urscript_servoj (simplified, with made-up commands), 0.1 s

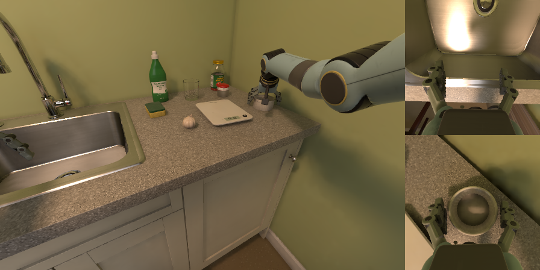R joints 51 29 38 3 -60 27, 658 -626 933, 40 -41 -82, -71 -70 1, 104. L joints 50 0 59 0 -108 0, 615 241 950, 0 0 -100, 0 -100 0, 104. Torso joints 508. Camera 151 -42 1208, 75 -40 -53, -47 -88 0
right: servoj([0.8909, 0.4977, 0.6719, 0.0446, -1.0558, 0.4735])
right: rq_move(0)
left: servoj([0.8743, 0.0002, 1.0350, -0.0001, -1.8908, -0.0005])
left: rq_move(0)
set_torso([0.508])

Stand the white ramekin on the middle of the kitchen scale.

right: servoj([0.8954, 0.4981, 0.6613, 0.0443, -1.0498, 0.4711])
right: rq_move(49)
